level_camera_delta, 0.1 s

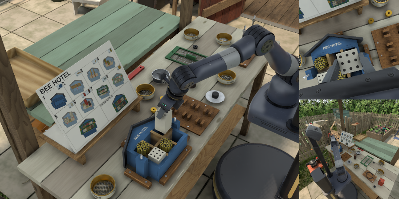R 57 942 959, -28 94 19, 57 0 82, 51. Base. Camera 1139, 0 67 74, 100 0 0

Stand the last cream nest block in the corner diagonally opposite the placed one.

R498500500500500500494
